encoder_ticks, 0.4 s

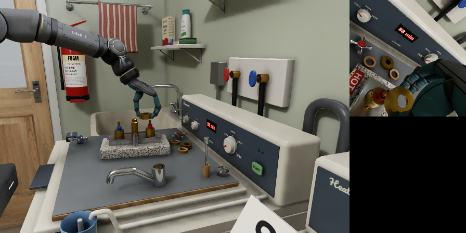R joints -22 27 -1 80 -29 53 58, 573 144 145, -7 2 -100, 92 -39 -7, 34, tips 13 14 104, 21 61 105, 6 61 105. Torso joints 578. Base. Camera 414 -615 335, 31 92 -25, 95 -32 0
1794,2354,2041,2953,1719,2648,2707,34,13,14,104,21,61,105,6,61,105,578,0,0,2048

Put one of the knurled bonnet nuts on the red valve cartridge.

1801,2399,2050,2928,1723,2604,2677,19,14,34,100,19,51,103,5,51,102,578,0,0,2048
